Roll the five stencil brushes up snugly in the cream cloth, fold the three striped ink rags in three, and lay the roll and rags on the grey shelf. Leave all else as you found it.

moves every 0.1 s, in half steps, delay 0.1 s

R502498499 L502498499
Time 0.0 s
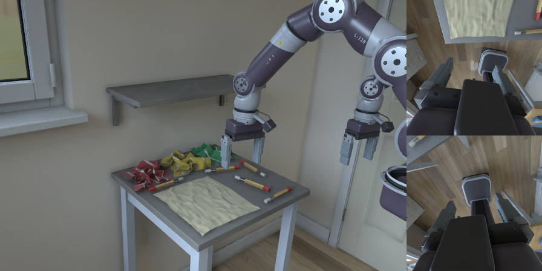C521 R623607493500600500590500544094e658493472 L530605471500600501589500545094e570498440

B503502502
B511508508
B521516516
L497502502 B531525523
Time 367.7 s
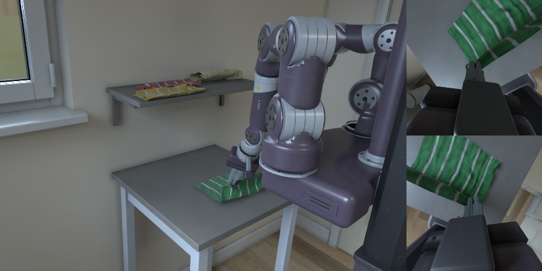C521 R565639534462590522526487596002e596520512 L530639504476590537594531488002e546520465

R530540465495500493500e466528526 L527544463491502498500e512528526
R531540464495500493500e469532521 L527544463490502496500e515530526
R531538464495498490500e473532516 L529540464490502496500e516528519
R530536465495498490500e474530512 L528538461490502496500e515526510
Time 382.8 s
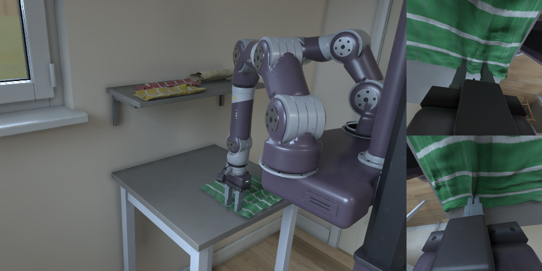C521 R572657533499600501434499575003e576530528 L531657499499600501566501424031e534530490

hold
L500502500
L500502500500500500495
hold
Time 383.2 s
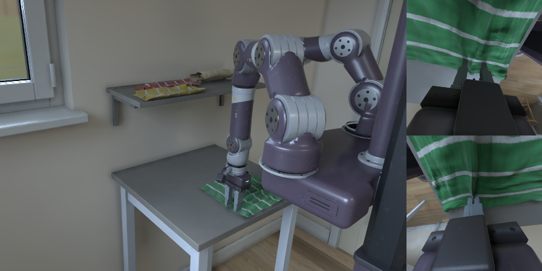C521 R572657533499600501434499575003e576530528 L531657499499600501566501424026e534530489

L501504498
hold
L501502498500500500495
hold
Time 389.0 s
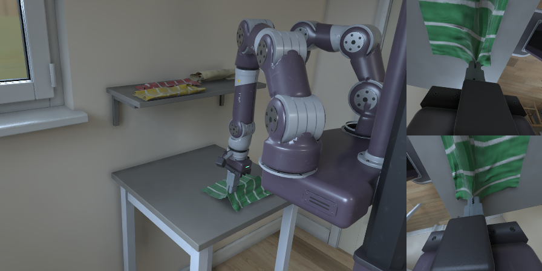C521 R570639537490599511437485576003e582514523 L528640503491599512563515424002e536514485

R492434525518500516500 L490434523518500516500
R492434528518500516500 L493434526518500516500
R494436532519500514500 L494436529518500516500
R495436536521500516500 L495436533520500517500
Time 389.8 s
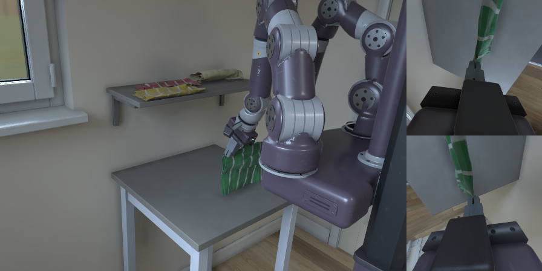C521 R567612551469588537444452568003e599496513 L525613517470588538556548433002e545495474

R500436540521500516500 L498436538518500516500
R500438540520500517500e528474490 L500438540520500517500e512486486
R501438541518500516500 L501438541521500516500e518482479
R501438541518500516500e524476494 L501438541519498514500e510492485
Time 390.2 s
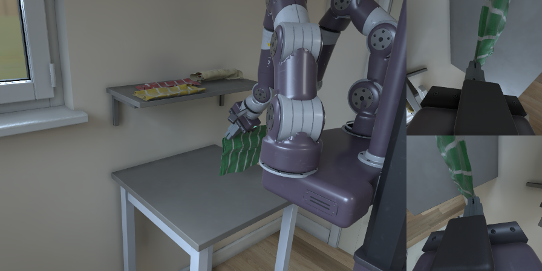C521 R567599560460578548451437560003e605490510 L525600525460578549550563440002e549490470

R501438541519500514500e521478494 L500438543518500516500e514488478
R502438544518500513500e519480493 L500436543517500514500e513488482
R500440543515500513500e519486490 L500438543515500513500e512490486
R497438543515502513500 L500440543516500512500e509490492
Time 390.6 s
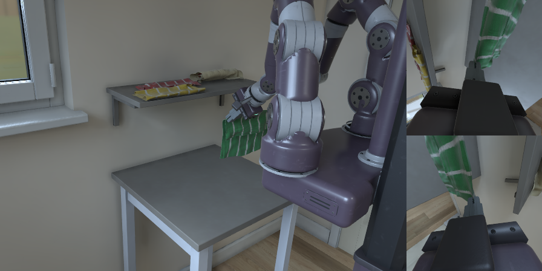C521 R568587569452567557457426552003e610486508 L525587534453567557543574448003e552488466

R499444541515502510500 L499442541515500510500
R498450538513500509500 L497448537512500510500
R498460527509500508500 L496460529509500508500
R498472517506500505500 L497472519506500505500
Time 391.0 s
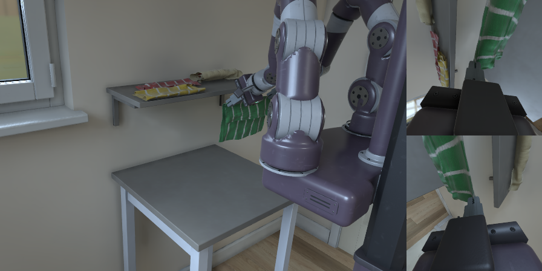C521 R567576577448559562463419545003e612484507 L525577543449559562538581455003e553486465

R499486507 L499486507503500503500
hold
hold
R500498497
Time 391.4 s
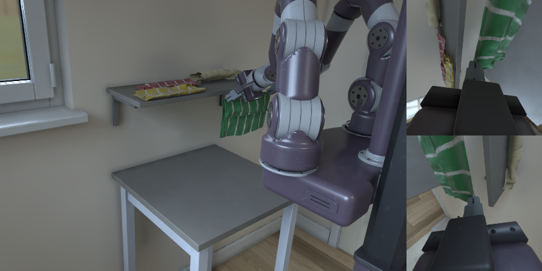C521 R567575578448557563464418544003e613484507 L525575544448558563537582456003e553486465

hold
hold
L498500496
hold
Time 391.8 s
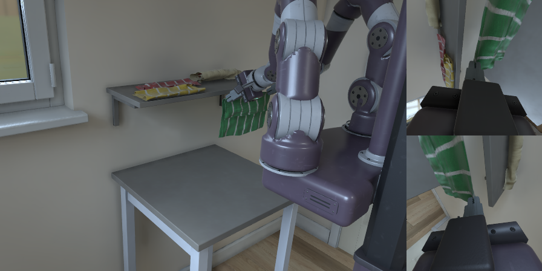C521 R567575578448557563464418544003e613484507 L525575544448558563537582456003e553486465

hold
R500498497
hold
hold
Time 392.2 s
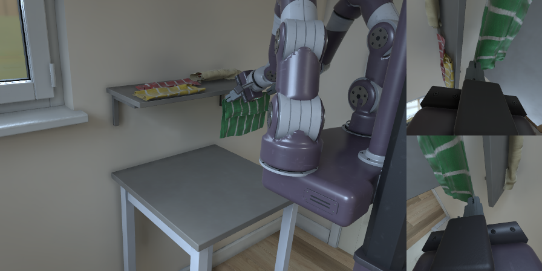C521 R567575578448557563464418544003e612484507 L525575544448558563537582456003e553486465

R500498497
hold
hold
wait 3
Re500500500 Le500502497
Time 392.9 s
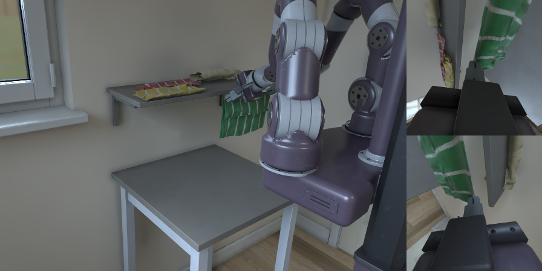C521 R567575578448557563464418544003e612484507 L525575544448558563537582456003e553486465

R500494497 L500494497
R500486497e501490498 L500486497e500490500
R500474497e500476500 L500474497e500476503
R500464497e497464503 L500464497e500464503
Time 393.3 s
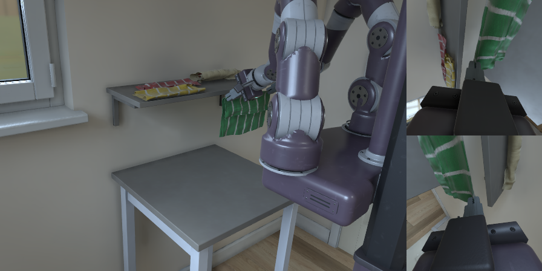C521 R567572578448557563464418544003e613481507 L525573544448558563537582456003e553484465

R500454497e499456502 L500454497e500454503
R500444497e501448498 L500444497e500446500
R500436497e504444493 L500438497e500444494
R500442497e502448494 L500442497e500448494
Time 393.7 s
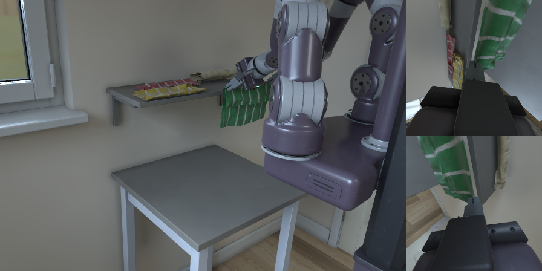C521 R567561578448557563463418544003e613471506 L525562544448558563537582456003e553474464

R500444497e503450497 L501446496e500452497
R500450497e500452500 L501450496e500452500
R500452497e499454502 L500452497e502454501
R500454497e499456502 L500456497e500456503
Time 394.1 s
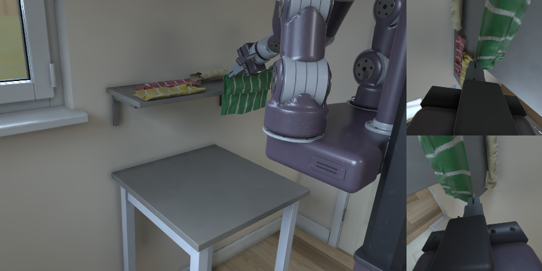C521 R567551578448557563464418544003e613461506 L525551544448558563537582456003e553463464

R500454497e499454502 L500454497e500454503
R500452497e500454500 L500452497e500454500
R500452497e500456500 L500452497e500456500
R501452496e500456500 L500452497e500456500
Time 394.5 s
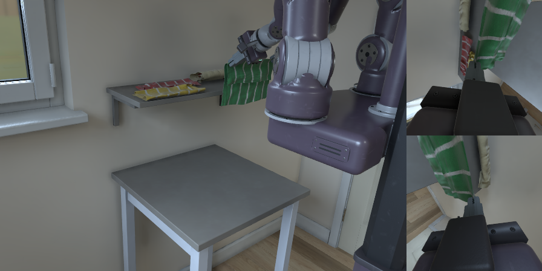C521 R567541578448557563464418544003e613451505 L525542544448558563537582456003e553454464

R501454496e499456502 L500454497e500456500
R501454498e500456500 L500454497e500456500
R500456500e499458502 L500456497e500458503
R500458497e499458504 L500458497e500458503
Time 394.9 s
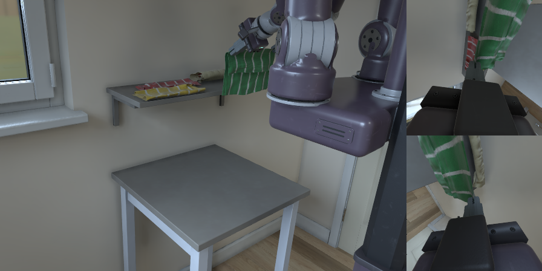C521 R567533578448557563464418544003e613444506 L525534544448558563537582456003e553447464

R501464496e496460507 L500464497e502460507
R500474497e496470507 L500474497e501470508
R500486497e498484506 L500486497
R500494497
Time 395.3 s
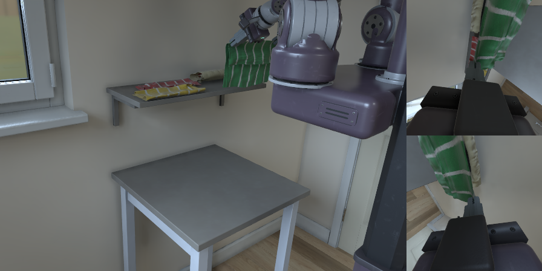C521 R567527578448557563464418544003e613436507 L525528544448558563537582456003e553439465

hold
hold
hold
hold
hold
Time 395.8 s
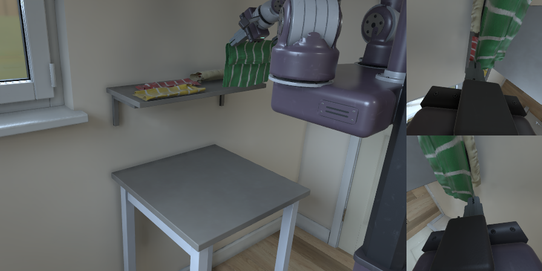C521 R567527578448557563464418544003e612436507 L525528544448558563537582456003e553438465

hold
hold
R499498502 L499498502
R498498509 L498498509
R497496519 L496496517502500501500
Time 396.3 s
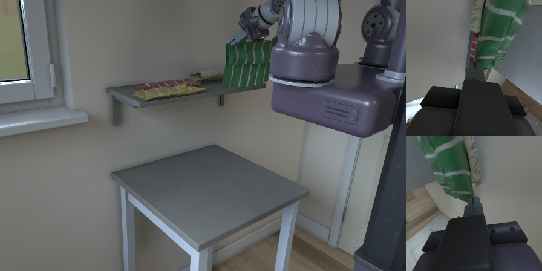C521 R567527579448557563464418544003e612436507 L525527544448558563537582456003e553438465

R495496527 L495496524
R492498530 L494498529
R492498530 L492498530
R491496529 L491498529
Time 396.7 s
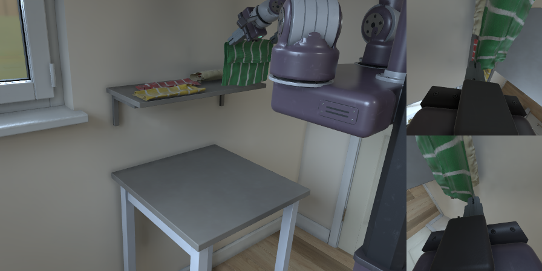C521 R566527585448558563463418544003e611437511 L524527550448557563537582456003e552440468

R489496528 L489496528
R488498526 L489496525
R487500524 L487500524
R486506522 L486506522
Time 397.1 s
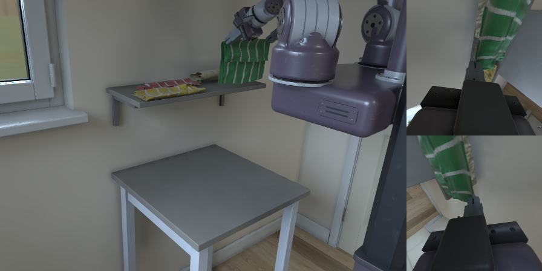C521 R563527591448558563463418544003e610438516 L521527557448557563537582456003e551443472

R484514521 L484514521
R483516520 L483516520
R483516520 L483518520
R481516518 L480514520
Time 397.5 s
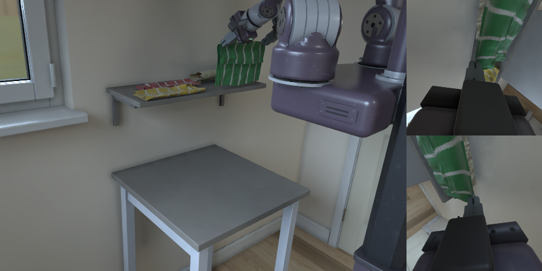C521 R559531597448557563463418544003e606442522 L518531563448557563537582456003e549447478

R481514518 L480514520
R480512520 L480512520
R480512520 L481512518
R480514517 L480514517
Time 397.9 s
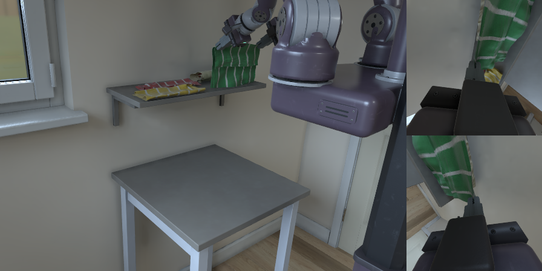C521 R555534602448558563463418544003e603446527 L513535567448557563537582456003e547451482

R481516516 L481518516
R483518517 L483518517
R484520515 L483520517
R484520515 L483520517
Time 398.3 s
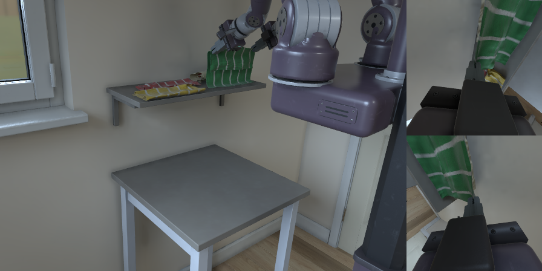C521 R551539607448558563463418544003e600451531 L509539572448557563537582456003e545456486

R484522515 L484522515
R484522515 L485522514
R485522514 L485522514
R487522512 L485522514
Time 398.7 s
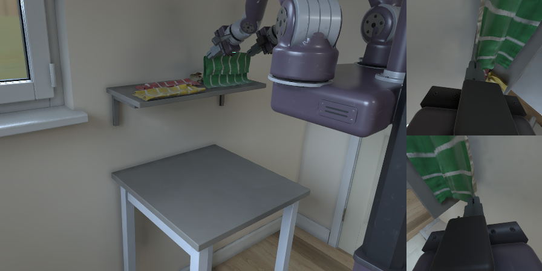C521 R548544611448557563463418544003e597456536 L506544576448557563537582456003e543461490

R485524511 L485524511
R486522509 L486524509
R489520509 L489520509
R492516506 L492516506
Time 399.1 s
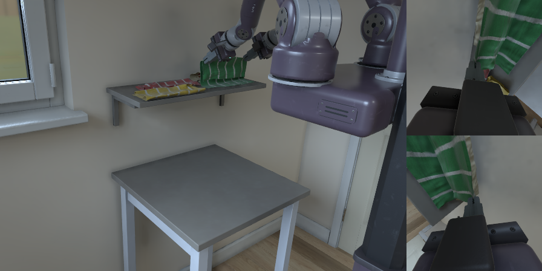C521 R545549614448557563463418544003e595461539 L503550579448557563537582456003e541467493

R495508503 L495510503
R498502499
hold
hold
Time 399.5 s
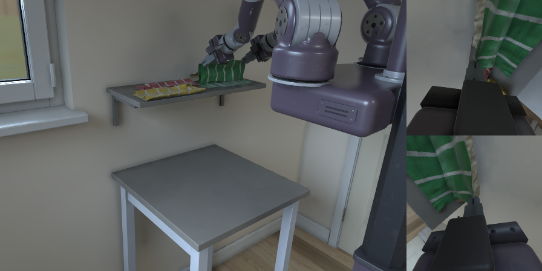C521 R545551614448557563464418544003e594462540 L503551580448557563537582456003e540469494

hold
hold
hold
R497498500 L497498500
R495498503 L493498502
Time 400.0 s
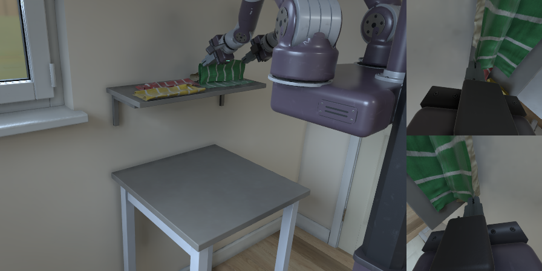C521 R545551615448557563464418544003e594463540 L503551580448557563537582456003e540469494

R489500506 L489500506
R486500509 L488500511
R488498511 L488500511
R492498506 L492498506
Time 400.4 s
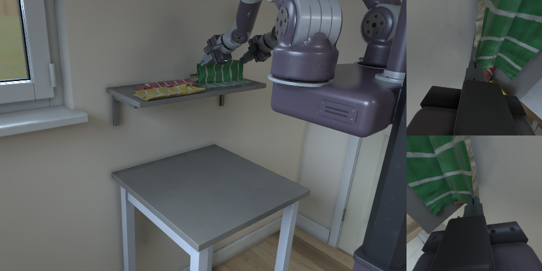C521 R542551617448557563464418544003e593464541 L500552583448557563537582456003e539471495

R498500499 L498500499
R505498491 L505498491
R510500485 L510500485
R513502482 L513502482
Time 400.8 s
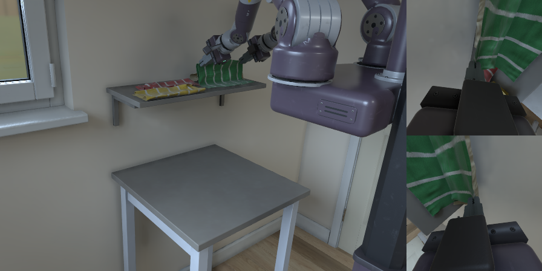C521 R543552617448557563464418544003e593464541 L501552582448557563537582456003e539471495

R514504481 L514506481
R514504481 L514506478
R516508479 L514508478
R515508476 L514508478
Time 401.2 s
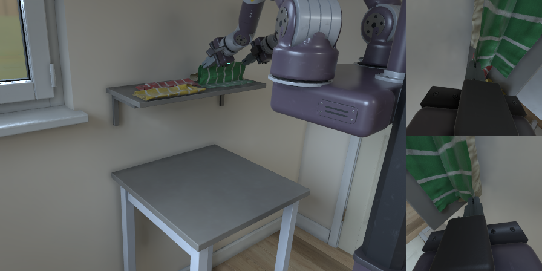C521 R546553613448557563464418544003e594464541 L504554578448557563536582456003e541469494

R514506478 L516508479
R514508481 L516510479
R514510481 L514512481
R514512481 L514512481
